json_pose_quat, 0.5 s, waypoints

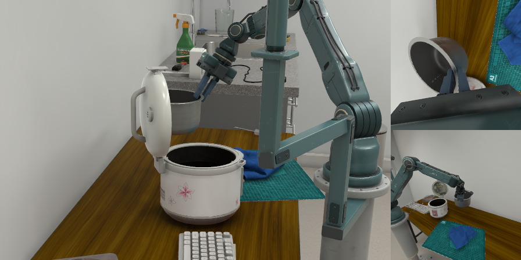R 525 -211 1004, 37 36 -85, -61 -60 -52, 11. Camera -334 1418 1444, 45 -85 -28, -88 -48 2
{"arm": {"position": [0.525, -0.211, 1.004], "rotation": [0.248, -0.888, 0.372, -0.106], "gripper": 0.011}}

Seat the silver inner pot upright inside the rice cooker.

{"arm": {"position": [0.430, -0.136, 1.041], "rotation": [0.261, -0.944, 0.195, -0.053], "gripper": 0.000}}
